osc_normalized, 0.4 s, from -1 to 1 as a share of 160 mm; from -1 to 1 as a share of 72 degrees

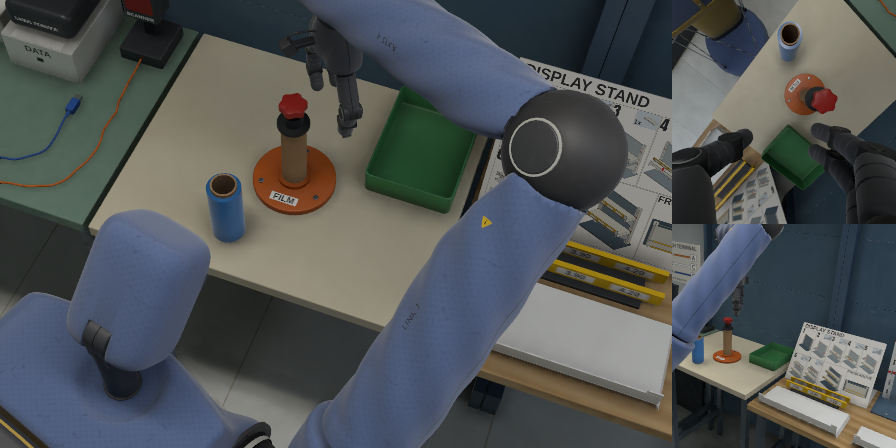R 607 116 294, 0 -1 -100, 57 82 -1, 74, tips 0 -52 177, 15 44 178, -15 44 178. Camera -167 -453 1445, 44 31 -84, 62 -79 2

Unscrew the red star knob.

[-0.078, 0.447, -0.046, 0.001, -0.001, -0.084, 0.21, 0.000, 0.027, 0.000, 0.000, -0.013, 0.000, 0.000, -0.013, 0.000]
